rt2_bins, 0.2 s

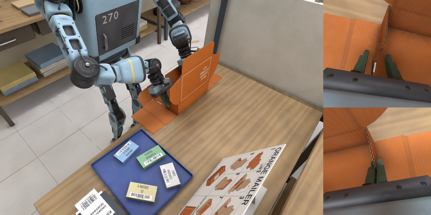R 474 -51 816, 51 1 -86, 1 -100 0, 2. L 438 200 828, 52 -1 -85, -2 -100 0, 40. Base. Camera 965 -615 1582, -47 50 -73, 72 69 0

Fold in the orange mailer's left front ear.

0 128 128 128 128 128 128 255 142 128 120 128 128 128 162 128 128 128
